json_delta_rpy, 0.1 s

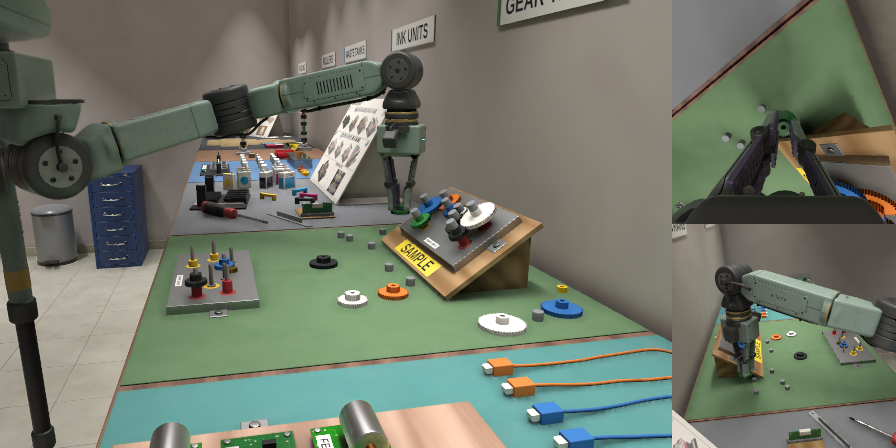R 853 3 896, 1 0 -100, 82 -58 1, 13. Base. Camera 505 -1003 1102, 21 95 -23, 98 -21 0

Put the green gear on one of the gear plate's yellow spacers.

{"arm": {"position": {"x": -22.7, "y": -5.0, "z": 1.3}, "grip": 0.00}}
